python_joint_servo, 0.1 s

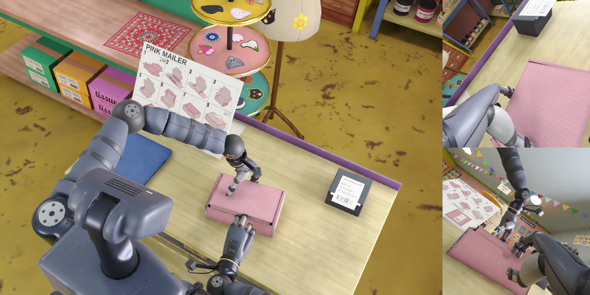R joints 48 38 -106 124 -55 -84 102, 458 -50 931, 80 17 -58, 56 14 82, 28, tips 15 26 124, 24 70 125, 6 68 126, -10 40 66, -22 39 59. L joints 101 14 -120 79 91 -53 52, 583 28 931, -31 8 -95, -91 25 33, 96, tips 17 13 123, 25 -106 124, 6 -106 125, -10 -40 66, -21 -39 60. Torso joints 723. Base. Camera -199 -405 2190, 54 35 -76, 56 -83 1
right.servo_j([0.836, 0.665, -1.843, 2.158, -0.963, -1.466, 1.772])
right.gripper.move(0.028)
right.move_thumb(0.015, 0.026, 0.124)
right.move_index(0.024, 0.070, 0.125)
right.move_middle(0.006, 0.068, 0.126)
right.move_ring(-0.010, 0.040, 0.066)
right.move_little(-0.022, 0.039, 0.059)
left.servo_j([1.756, 0.240, -2.097, 1.384, 1.595, -0.926, 0.899])
left.gripper.move(0.096)
left.move_thumb(0.017, 0.013, 0.123)
left.move_index(0.025, -0.106, 0.124)
left.move_middle(0.006, -0.106, 0.125)
left.move_ring(-0.010, -0.040, 0.066)
left.move_little(-0.021, -0.039, 0.060)
torso.move(0.723)
base.move(0.000, 0.000, 0.000)

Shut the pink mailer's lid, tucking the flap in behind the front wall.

right.servo_j([0.879, 0.815, -1.851, 2.203, -0.975, -1.405, 1.846])
right.gripper.move(0.024)
right.move_thumb(0.015, 0.029, 0.123)
right.move_index(0.023, 0.068, 0.124)
right.move_middle(0.006, 0.065, 0.125)
right.move_little(-0.021, 0.040, 0.059)
left.servo_j([1.766, 0.260, -2.134, 1.454, 1.485, -0.853, 0.999])
left.gripper.move(0.089)
left.move_thumb(0.018, 0.009, 0.124)
left.move_index(0.024, -0.105, 0.125)
torso.move(0.722)
